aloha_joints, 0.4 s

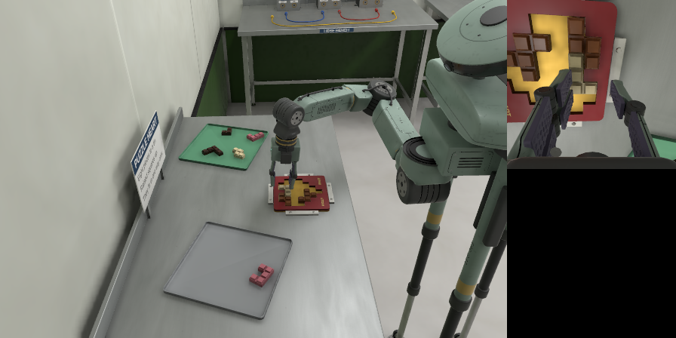R joints 85 101 -73 122 105 -96 -54, 600 -152 905, 8 -3 -100, 100 6 8, 46. Torso joints 588. Base. Camera 605 918 1712, 6 -81 -58, -100 -4 -5
[1.490, 1.768, -1.267, 2.136, 1.827, -1.671, -0.936, 0.38, 0.588, 0.000, 0.000, 0.000]

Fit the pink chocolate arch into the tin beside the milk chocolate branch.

[1.362, 1.816, -1.190, 2.284, 1.674, -1.528, -0.896, 0.58, 0.589, 0.000, 0.000, 0.000]
